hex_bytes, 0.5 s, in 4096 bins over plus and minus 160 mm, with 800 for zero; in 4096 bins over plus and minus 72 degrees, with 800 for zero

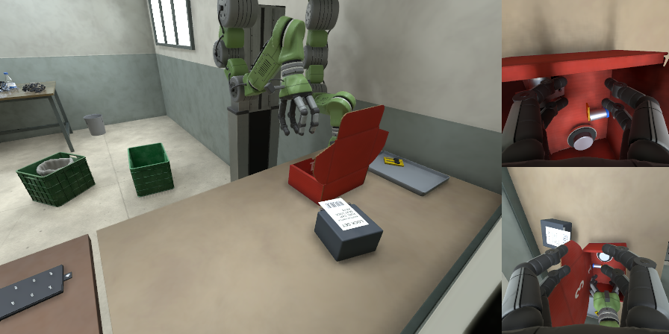R 141 237 631, 16 94 -31, -42 34 84, 50, tips 19 -33 146, 18 33 146, -18 33 146, -18 -33 146. L 345 454 743, 13 97 -20, 47 -24 -85, 55, tips 19 36 146, 18 -35 146, -18 -36 147, -18 35 147. Base. Camera 488, 0 50 87, 100 -1 0

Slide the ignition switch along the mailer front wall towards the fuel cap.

80080080080080080099480080080080080080080080080080080080071E8228038008008008DE8008008008008037FE800800800800800800800800800
